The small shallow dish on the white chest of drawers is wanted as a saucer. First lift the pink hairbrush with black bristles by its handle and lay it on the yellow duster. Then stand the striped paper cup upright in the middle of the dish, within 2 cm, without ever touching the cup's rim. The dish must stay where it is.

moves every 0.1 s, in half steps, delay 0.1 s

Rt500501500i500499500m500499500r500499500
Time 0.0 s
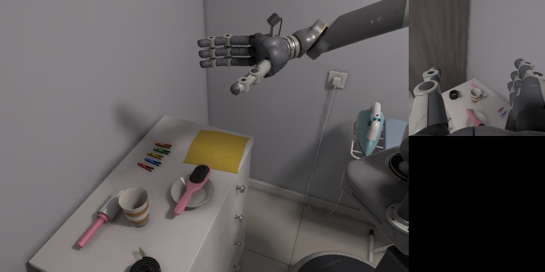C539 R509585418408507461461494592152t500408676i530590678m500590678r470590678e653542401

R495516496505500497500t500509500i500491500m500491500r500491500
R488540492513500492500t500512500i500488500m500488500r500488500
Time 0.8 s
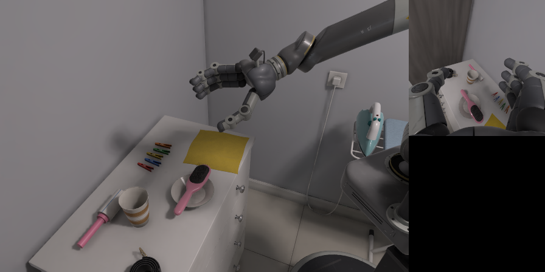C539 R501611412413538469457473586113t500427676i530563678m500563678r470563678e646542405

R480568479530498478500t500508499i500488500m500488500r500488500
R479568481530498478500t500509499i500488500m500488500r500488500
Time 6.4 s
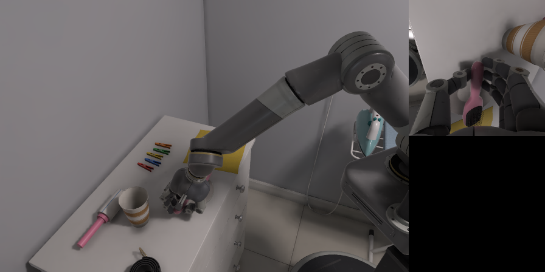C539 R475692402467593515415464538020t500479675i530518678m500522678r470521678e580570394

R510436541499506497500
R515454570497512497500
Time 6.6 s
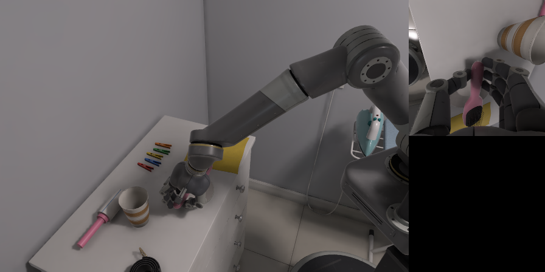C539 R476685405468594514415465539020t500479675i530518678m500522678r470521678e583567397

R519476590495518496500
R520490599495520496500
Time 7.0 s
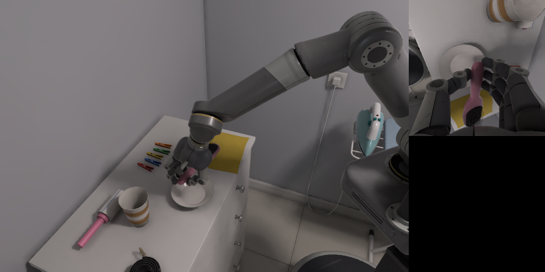C539 R480680425472595515420468552020t500479675i530518678m500522678r470521678e585565406

R522500602496520494500
R520500601496522494500
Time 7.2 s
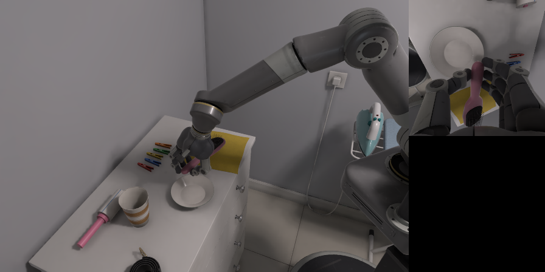C539 R483680436474595515424471558020t500479675i530518678m500522678r470521678e585565411

R520502599495522496500
R523506598495520496500
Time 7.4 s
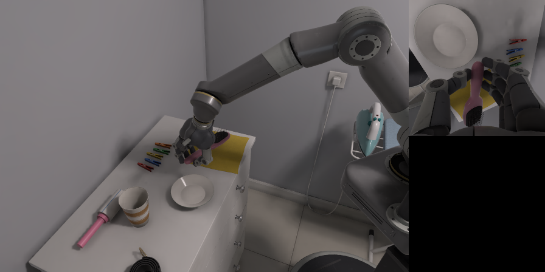C539 R485680447478596515429473565020t500479675i530518678m500522678r470521678e584566415

R521518591497518495500
R515542570499516496500
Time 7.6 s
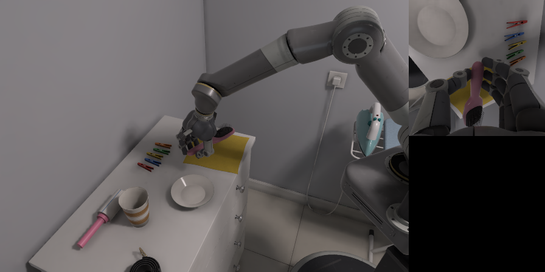C539 R487681458480597515434476571020t500479675i530518678m500522678r470521678e583568420

R508554547499514497500
R505548525
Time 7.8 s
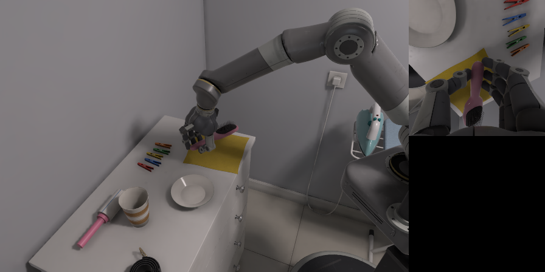C539 R489687465482597515438477575020t500479675i530518678m500522678r470521678e580571422

R503532509
R502516501502502501500
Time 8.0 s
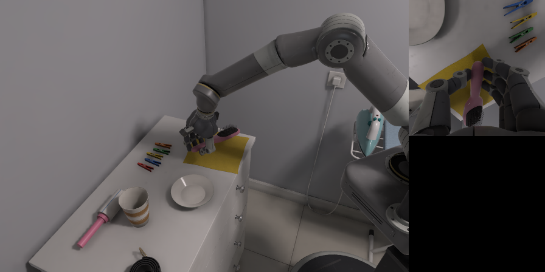C539 R489692467483597515439478576020t500479675i530518678m500522678r470521678e578573423

hold
R501498498500500500500t500527488i500485494m500482494r500482493
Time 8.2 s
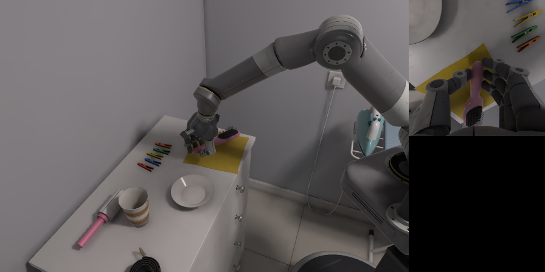C539 R489693467483597515440477577020t500479675i530518678m500522678r470521678e578573423

R502498501
hold
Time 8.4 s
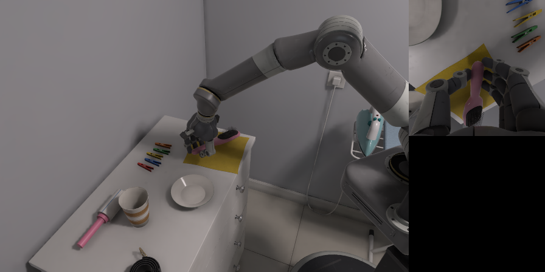C539 R489693467483597515440477576020t500479675i530518677m500522678r470521678e578573423

hold
R500510500
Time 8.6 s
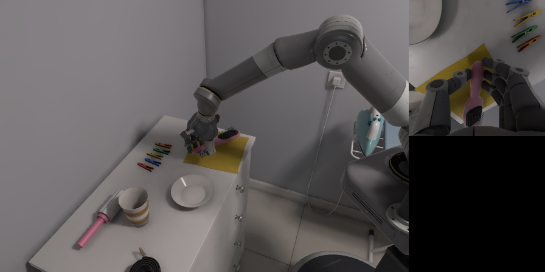C539 R489693467483597515440477576020t500479675i530518677m500522678r470521678e578573423

R500522500e489510494
R500526500
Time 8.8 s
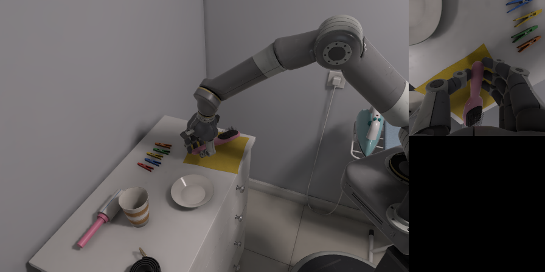C539 R489695467483597515440477577020t500479675i530518677m500522678r470521678e577574423

R501522498
R503510499
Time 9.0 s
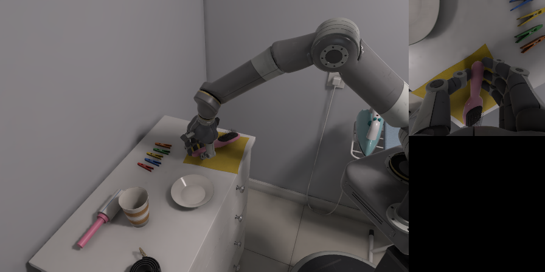C539 R489698467483597515440477577020t500479675i530518677m500522678r470521678e576576423

R502502501
hold
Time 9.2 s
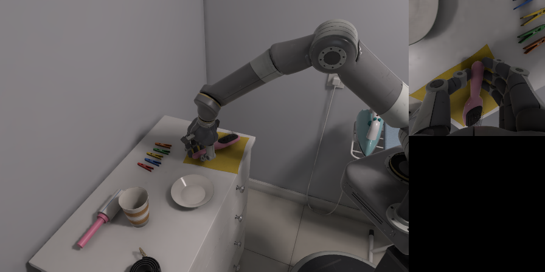C539 R489699467483597515440477577020t500479675i530518677m500522678r470521678e576576423

hold
Rt500514495i500492498m500491497r500491497
Rt500501500i500499500m500499500r500499500
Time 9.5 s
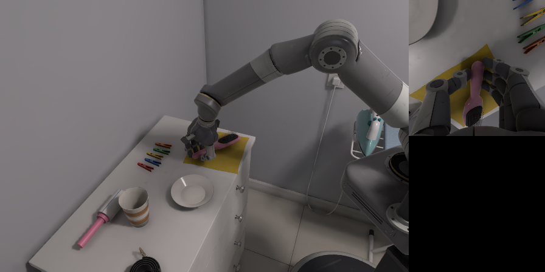C539 R489699467483597515440477576021t500478675i530518678m500522678r470521678e576576423

Rt500499500i500501500m500501500r500501500
Rt500498500i500503500m500503500r500503500
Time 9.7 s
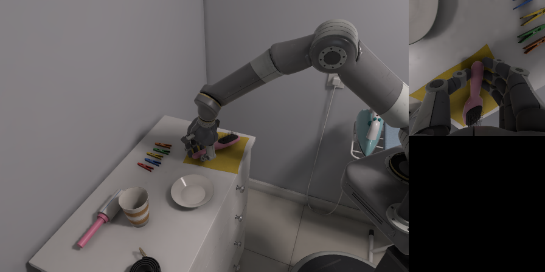C539 R489699467483597515440477576024t500476676i530519678m500523678r470522678e576576423

Rt500497500i500504500m500504500r500504500
Rt500495500i500508500m500505500r500505500
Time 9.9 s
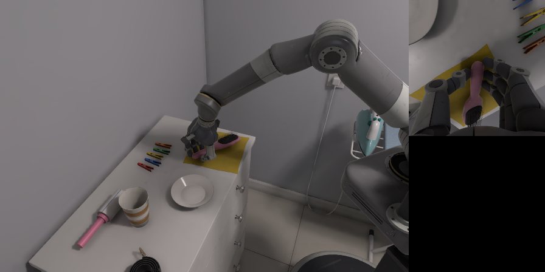C539 R489699467483597515440477576027t500475676i530522678m500525678r470524678e576576423

Rt500494500m500503500
Rt500496500m500501500
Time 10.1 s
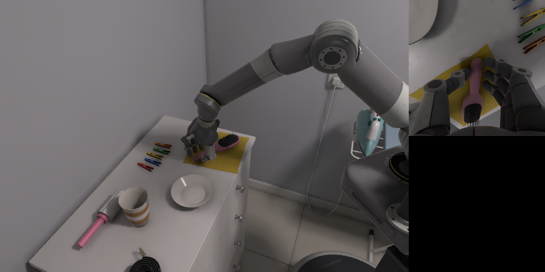C539 R489699467483597515440477576033t500472676i530526678m500528678r470527678e576576423

hold
Rr500501500
R500496500
